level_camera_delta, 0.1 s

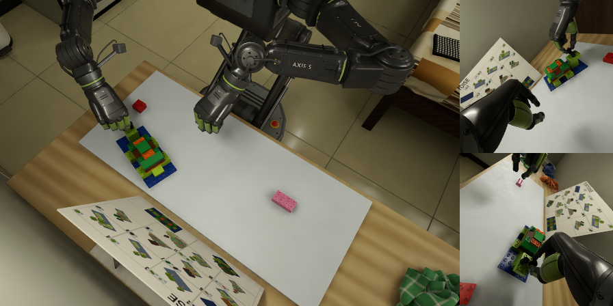R -275 773 487, -1 100 -1, 62 0 -79, 4, tips 15 32 124, 16 58 126, 7 44 65, -10 42 58, -22 41 52. L -29 708 453, 0 100 -1, 78 1 62, 5, tips 15 -32 125, 15 -61 126, 6 -44 74, -10 -40 66, -22 -39 59. Base. Camera 877, 3 89 46, 100 -3 0

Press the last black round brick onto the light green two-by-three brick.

R499500500500500500496t501507498i501492498m500500500r500500500l500500501 L511500497500500499499t500500500i501500499m500500500r500500500l500500501 B500500500
